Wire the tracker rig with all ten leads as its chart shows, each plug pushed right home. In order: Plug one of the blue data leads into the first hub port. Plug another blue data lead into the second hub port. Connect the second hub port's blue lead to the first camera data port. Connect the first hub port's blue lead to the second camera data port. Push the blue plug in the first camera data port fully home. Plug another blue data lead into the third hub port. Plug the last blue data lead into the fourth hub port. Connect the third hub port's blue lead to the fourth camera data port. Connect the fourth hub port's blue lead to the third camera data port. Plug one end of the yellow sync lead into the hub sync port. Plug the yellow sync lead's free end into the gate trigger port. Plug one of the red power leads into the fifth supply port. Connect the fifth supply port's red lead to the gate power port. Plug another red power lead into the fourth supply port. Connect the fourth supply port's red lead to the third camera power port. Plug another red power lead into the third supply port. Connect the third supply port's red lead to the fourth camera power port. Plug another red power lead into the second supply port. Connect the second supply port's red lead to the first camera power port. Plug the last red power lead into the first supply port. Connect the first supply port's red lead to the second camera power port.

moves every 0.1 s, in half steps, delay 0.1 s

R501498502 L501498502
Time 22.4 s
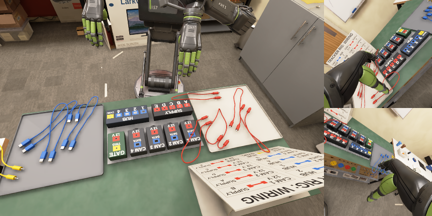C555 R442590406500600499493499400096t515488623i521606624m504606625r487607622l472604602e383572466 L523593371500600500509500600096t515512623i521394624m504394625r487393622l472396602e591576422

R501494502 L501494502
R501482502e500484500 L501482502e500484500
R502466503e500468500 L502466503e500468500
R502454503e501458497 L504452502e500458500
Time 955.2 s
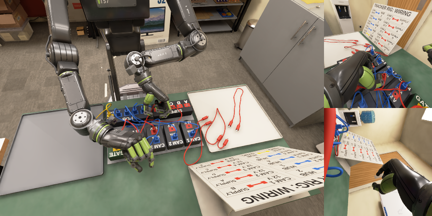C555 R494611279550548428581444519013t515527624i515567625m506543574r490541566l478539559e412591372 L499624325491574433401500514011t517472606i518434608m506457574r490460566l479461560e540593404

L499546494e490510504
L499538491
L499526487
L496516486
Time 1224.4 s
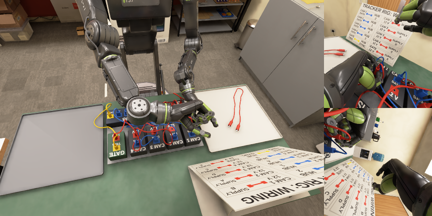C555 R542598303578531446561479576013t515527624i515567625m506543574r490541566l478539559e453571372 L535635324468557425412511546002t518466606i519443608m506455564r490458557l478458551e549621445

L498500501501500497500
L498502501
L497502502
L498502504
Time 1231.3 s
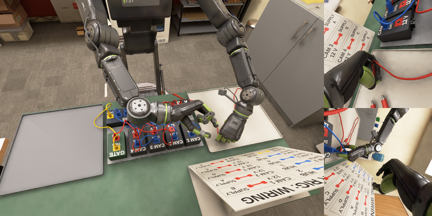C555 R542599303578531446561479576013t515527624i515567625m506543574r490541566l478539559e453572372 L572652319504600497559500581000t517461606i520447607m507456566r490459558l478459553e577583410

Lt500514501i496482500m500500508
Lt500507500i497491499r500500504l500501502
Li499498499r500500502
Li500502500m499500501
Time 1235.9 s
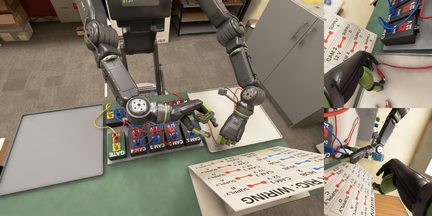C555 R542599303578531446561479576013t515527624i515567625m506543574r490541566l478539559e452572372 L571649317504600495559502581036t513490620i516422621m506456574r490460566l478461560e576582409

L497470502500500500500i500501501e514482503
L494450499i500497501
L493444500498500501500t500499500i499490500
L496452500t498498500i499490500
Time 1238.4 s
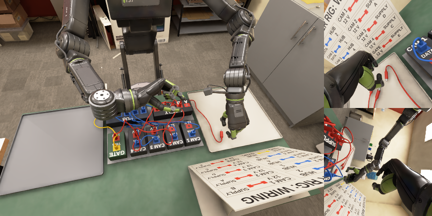C555 R519592322592531475533479592013t515527624i515567625m506543574r490541566l478539559e425582370 L572636320507600500479502598012t517473606i518436607m506457573r490460565l479461559e588576417

L500496507500466500500m500500502l500500501
L500496507502466499500t500501500i500499500
L500496507502464499500
L500496507502464499500
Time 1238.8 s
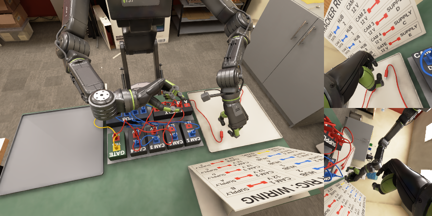C555 R518593322592531475533479592013t515527624i515567625m506543574r490541566l478539559e425582370 L572636322507600502454501589013t517473607i517433608m506456574r490460566l479461560e585578415

L500498507502464499500e479498478
L500496507500466500500
L500496507500466500500
L500496507502464499500
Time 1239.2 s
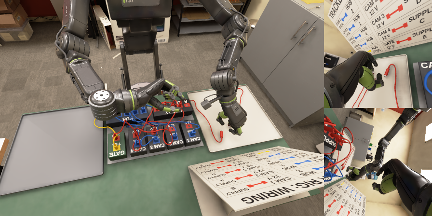C555 R518593322592531475533479592013t515527624i515567625m506543574r490541566l478539559e425582370 L572636323506600504432501573013t517473606i517433608m506457574r490460566l479461560e581578411

L501496509502464499500
L500496507500466500500
L500496507502466499500
L503496508502464499500
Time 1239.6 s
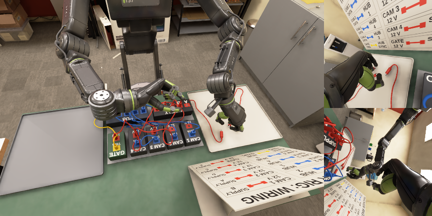C555 R518593322592531475533479592013t515527624i515567625m506543574r490541566l478539559e425582370 L573636324504600506415500552013t517473606i517433608m506457574r490460566l479461560e576579407

L503496508500466500500
L500496507500468500500
L499496506502476499500
L499498506502484499500
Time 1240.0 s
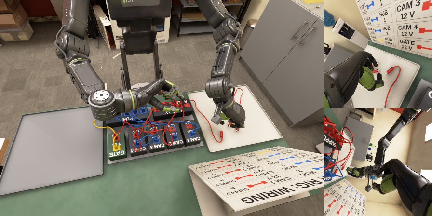C555 R518592322592531475533479592013t515527624i515567625m506543574r490541566l478539559e425582370 L573635326502600508404500526013t517473606i517433608m506457574r490460566l479461560e569579403

L500498504500492500500
hold
hold
hold
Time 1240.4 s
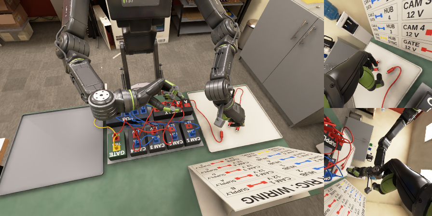C555 R518592322592531475533479592013t515527624i515567625m506543574r490541566l478539559e425582370 L573635326502600508402500521013t517473606i517433608m506456574r490460566l479461560e569579402

hold
L501496502
R501498502 L503498501
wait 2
L497496502
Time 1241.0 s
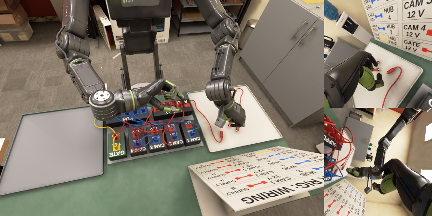C555 R519593322592531475532479592013t515527624i515567625m506543574r490541566l478539559e425582370 L574636326502600509402500521013t517473606i517433608m506457574r490460566l479461560e569579402

hold
L497504499
L498516497
L495534491500498500500
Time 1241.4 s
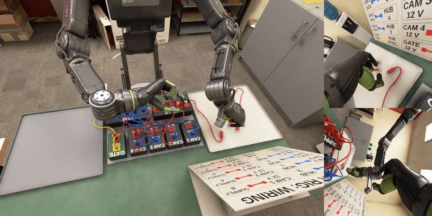C555 R519593322592531475533479592013t515527624i515567625m506543574r490541566l478539559e425582370 L574636325502600508402500521013t517473606i517433608m506457574r490460566l479461560e568579402

L493554485
L493558485499498498500
L495548491
L496532498
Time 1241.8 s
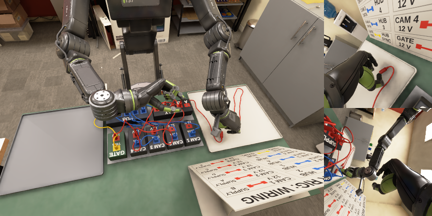C555 R519593321592531475533479592013t515527624i515567625m506543574r490541566l478539559e425582370 L573648322502600509402500520013t517473606i517433608m506456574r490460566l479461560e557582398

L498520501
L501512502
L499506503
L499502503
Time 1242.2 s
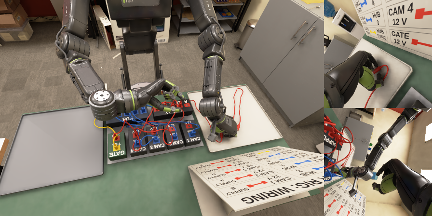C555 R519593322592531475533479592013t515527624i515567625m506543574r490541566l478539559e425582370 L572653321502600508402500520013t517473606i517433608m506456574r490460566l479461560e554583397

hold
hold
hold
Lt501495500i501505501
L498498504
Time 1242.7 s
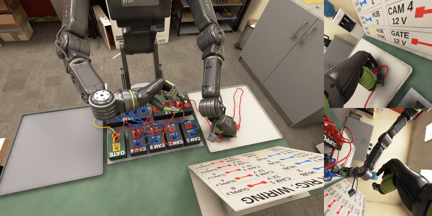C555 R519593322592531475533479592013t515527624i515567625m506543574r490541566l478539559e425582370 L573653321502600508402500520013t517473607i517433607m506456574r490460566l479461560e554583397

hold
Li500505500
Lt500498500i500505500
Lt499502500i500505500
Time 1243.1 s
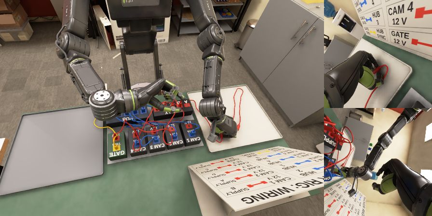C555 R519593322592531475533479592013t515527624i515567625m506543574r490541566l478539559e425582370 L573653321502600508402501520007t518469607i518438608m506457574r490460566l479461560e554583397

Lt500504500i501505500
Li501505500
Lt500502500i500505500
Li500505500
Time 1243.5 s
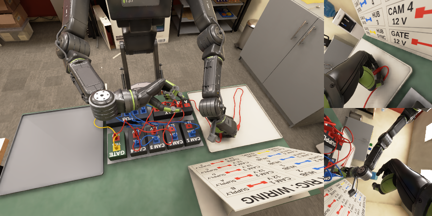C555 R519593322592531475533479592013t515527624i515567625m506543574r490541566l478539559e425582370 L573653321502600508402500520006t518472607i519444608m506457574r490460566l479461560e554583397

Li501505500
hold
Lt500498499i500501499
Lt500495498i500503497m500500497r500500497l500500498
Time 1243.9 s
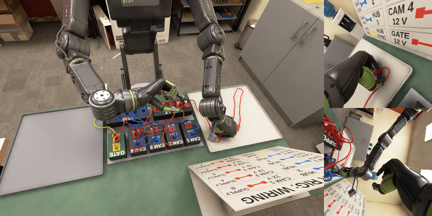C555 R519593322592531475533479592013t515527624i515567625m506543574r490541566l478539559e425582370 L573653321502600508402500520005t517472607i519447608m506457574r490460566l479461560e554583397

Lt500494498l501500497
Li501505498m500500497r500500497
Lm500500497r500500497l501499497
L500498504i501505498m500500497r500500497
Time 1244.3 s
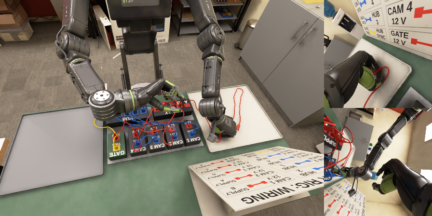C555 R519593321592531475533479592013t515527624i515567625m506543574r490541566l478539559e425582370 L572653321502600508402500520002t517468606i519446608m506456572r490460563l479461557e554583397

Lm500500497r500500497l500500498
Lm500500497r500500497l500500498
hold
L500498504m500500497r500499497l500499498
L500496504
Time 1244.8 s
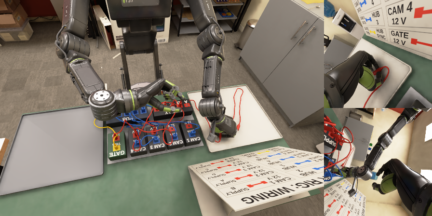C555 R519593322592531475533479592013t515527624i515567625m506543574r490541566l478539559e425582370 L572653321502600508402500520002t517468606i519445608m506456567r491460559l479460554e554583397

L502492503500502500500m500500497l500499498
L501488502500508500500
L499488503500518500500m500499498r499499499l500499499
L499492503500526500500e536502516
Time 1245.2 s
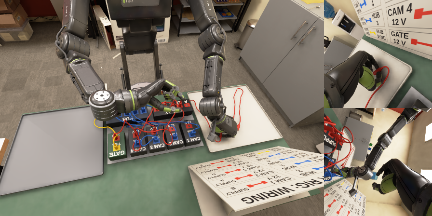C555 R519593321592531475533479592013t515527624i515567625m506543574r490541566l478539559e425582370 L573652321502600508403500522002t517468606i519445608m506456564r491459557l479459552e556583398

L501496502500532500500e539500518
L500496500500536500500r500498499
L499496503500536500500
L499496503500536500500
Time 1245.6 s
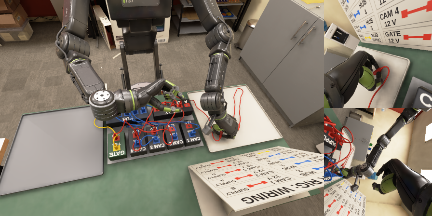C555 R519593322592531475533479592013t515527624i515567625m506543574r490541566l478539559e425582370 L573651321505600508412500547003t518468606i519445608m506455563r490458556l478458551e567584404

L500496500500538500500
L499496498500538500500
L500498500500536500500
L499498503498536501500
